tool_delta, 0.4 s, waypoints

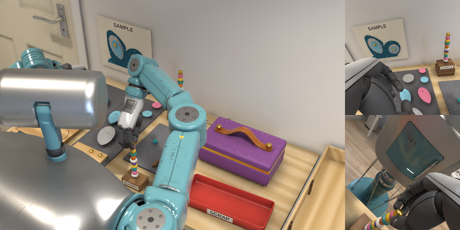R -123 852 975, 0 100 0, -46 0 -89, 10, tips 15 35 124, 24 60 125, 6 59 125. L -268 806 1161, 49 87 -9, -19 0 -98, 10, tips 18 -29 106, 18 -65 108, 6 -44 74. Base. Camera 1026, 0 61 79, 100 0 0

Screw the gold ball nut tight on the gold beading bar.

R501499500500500540490t501506499i500497499m500496499 L500500500t500501500i500500500m500500500 B500500500
